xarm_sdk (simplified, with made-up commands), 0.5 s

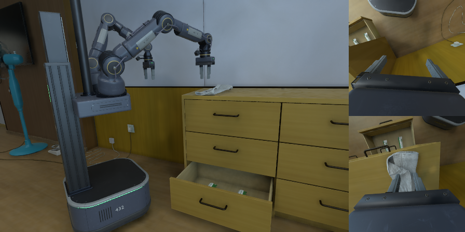R 624 -274 850, 0 0 -100, -36 93 0, 36. L 457 170 850, 0 0 -100, 0 100 0, 110. Camera -258 -1247 921, 53 81 -24, 83 -56 -5
right.set_servo_cartesian([623.9, -274.4, 850.1, 179.8, -0.1, -159.1])
right.set_gripper_position(275)
left.set_servo_cartesian([456.9, 170.3, 850.4, 179.9, -0.1, 180.0])
left.set_gripper_position(850)

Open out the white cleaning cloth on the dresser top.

right.set_servo_cartesian([634.9, -266.3, 856.2, 179.8, 0.0, -159.1])
left.set_servo_cartesian([456.4, 170.1, 850.7, 180.0, 0.0, 179.9])
